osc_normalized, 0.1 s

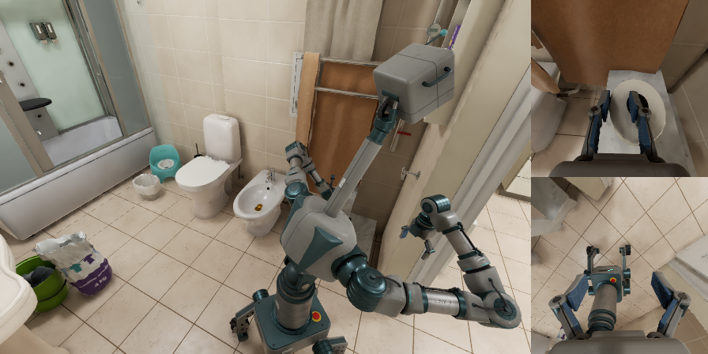R 437 -117 833, 0 0 -100, 0 -100 0, 96. L 535 547 603, 62 62 -47, 71 -71 1, 31. Base. Camera -335 -520 1621, 29 76 -58, 94 -35 1

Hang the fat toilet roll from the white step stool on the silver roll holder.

[0.000, 0.000, 0.000, 0.000, 0.000, 0.000, -1.00, -0.006, -0.004, 0.052, 0.000, 0.000, 0.000, 0.99, 0.000, 0.000, 0.000]
